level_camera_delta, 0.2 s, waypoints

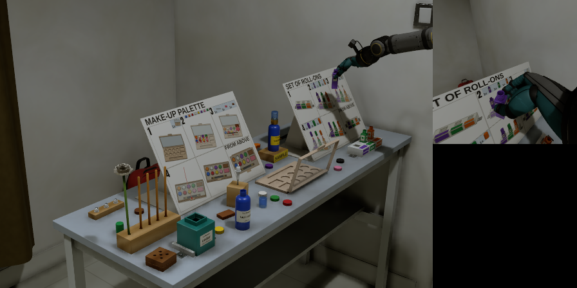R 438 453 1983, -68 72 10, 15 0 99, 16, tips 12 24 104, 17 53 105, 4 53 105. Base. Camera 739, 0 34 94, 100 0 0

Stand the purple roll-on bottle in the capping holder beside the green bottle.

R500500499500500500485t502515496i500489496m500495498 B502488504
